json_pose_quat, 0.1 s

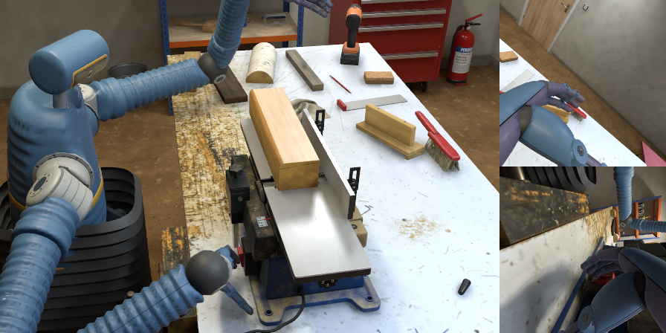R 453 -513 37, 52 16 -84, -18 98 7, 116, tips 15 -27 139, 23 111 142, 6 111 142, -8 112 137. L 759 114 484, 46 -86 -22, -80 -51 33, 116, tips 15 27 139, 23 -111 142, 6 -111 142, -11 -112 137. Camera 317 -1526 1037, 13 83 -55, 99 -16 0
{"right": {"position": [0.453, -0.513, 0.037], "rotation": [0.278, -0.076, 0.956, 0.060], "gripper": 0.116, "thumb": [0.015, -0.027, 0.139], "index": [0.023, 0.111, 0.142], "middle": [0.006, 0.111, 0.142], "ring": [-0.008, 0.112, 0.137]}, "left": {"position": [0.759, 0.114, 0.484], "rotation": [0.409, 0.730, -0.281, 0.471], "gripper": 0.116, "thumb": [0.015, 0.027, 0.139], "index": [0.023, -0.111, 0.142], "middle": [0.006, -0.111, 0.142], "ring": [-0.011, -0.112, 0.137]}}

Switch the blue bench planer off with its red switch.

{"right": {"position": [0.454, -0.513, 0.037], "rotation": [0.277, -0.068, 0.957, 0.057], "thumb": [0.015, -0.028, 0.138], "middle": [0.006, 0.112, 0.142], "ring": [-0.015, 0.109, 0.138]}, "left": {"rotation": [0.409, 0.729, -0.281, 0.471]}}
